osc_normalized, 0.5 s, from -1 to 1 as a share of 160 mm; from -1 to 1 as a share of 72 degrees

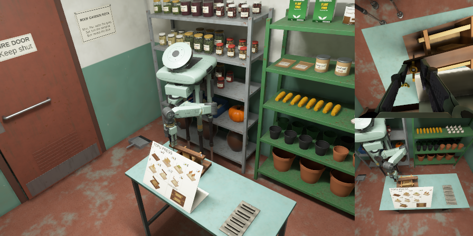R 605 170 965, 0 0 -100, 39 92 0, 30. Base. Camera 1846 1038 2105, -71 -46 -53, -49 87 -10

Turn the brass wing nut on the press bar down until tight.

[-0.001, 0.000, 0.010, 0.000, 0.001, 0.621, 0.10, 0.000, 0.000, 0.000]
